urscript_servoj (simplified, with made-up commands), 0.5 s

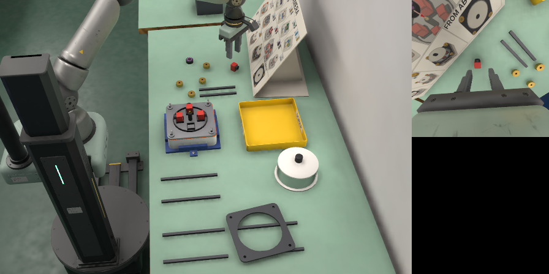R joints 45 46 -44 72 31 75 46, 259 -577 889, -1 1 -100, -72 69 1, 38. Torso joints 383. Base. Camera -1079 -398 1912, 67 -3 -74, -8 -100 -3
servoj([0.7816, 0.7993, -0.7683, 1.2513, 0.5365, 1.3040, 0.8029])
rq_move(167)
set_torso([0.383])
set_base([0.000, 0.000, 0.0000])

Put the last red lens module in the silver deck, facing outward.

servoj([0.7839, 0.8312, -0.7533, 1.2636, 0.5592, 1.2565, 0.8158])
